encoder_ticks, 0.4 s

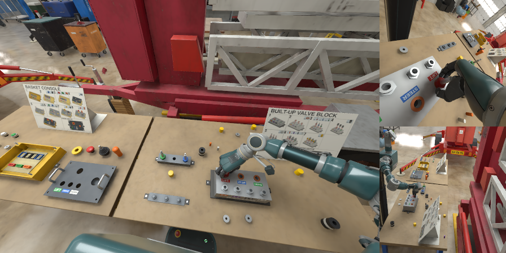R joints 69 54 -98 104 111 -59 -83, 390 -117 88, 0 0 -100, -49 87 0, 32, tips 15 24 124, 24 70 125, 6 71 125, -10 39 59, -22 40 54. Torso joints 830. Base. Camera 130 10 698, 64 13 -76, 19 -98 0
2838,2660,934,3228,3309,1378,1107,32,15,24,124,24,70,125,6,71,125,-10,39,59,-22,40,54,830,0,0,2048

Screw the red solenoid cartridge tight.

2874,2497,913,3132,3275,1068,722,37,15,20,124,24,73,125,6,72,125,-10,41,64,-21,39,58,831,0,0,2048
